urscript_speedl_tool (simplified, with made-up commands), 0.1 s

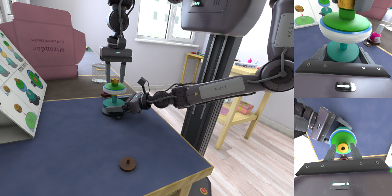R -105 184 572, 0 100 -1, -90 0 -44, 43. L -104 296 572, -93 31 20, 21 0 98, 90. Base. Camera 1173, 5 40 92, 99 -12 0

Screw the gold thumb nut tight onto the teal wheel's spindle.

right: speedl(in_tool([-0.004, 0.005, 0.005, 0.00, 0.00, -1.26]), a=5)
right: rq_move(155)
left: speedl(in_tool([0.000, 0.000, 0.000, 0.00, 0.00, 0.00]), a=5)
left: rq_move(61)
set_base([0.000, 0.000, 0.00])
